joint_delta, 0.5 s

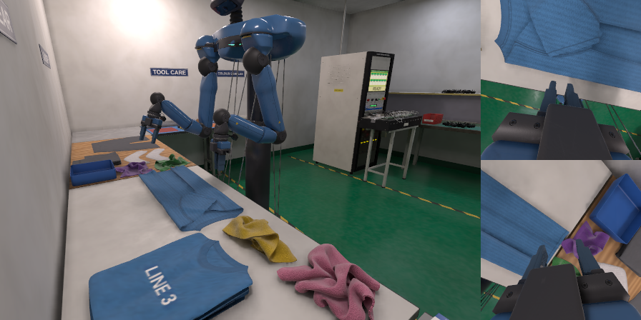R joints 5 1 132 2 -114 -49, 455 -238 1001, 34 0 -94, 67 -70 24, 58. L joints -6 -27 143 0 -111 6, 270 198 925, 9 0 -100, 0 -100 0, 20. Torso joints 717. Base. Camera 800 1102 1278, -56 -78 -29, -81 58 -1

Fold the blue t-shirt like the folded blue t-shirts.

R502499501501500499500 L497499501499500503500 B461414544
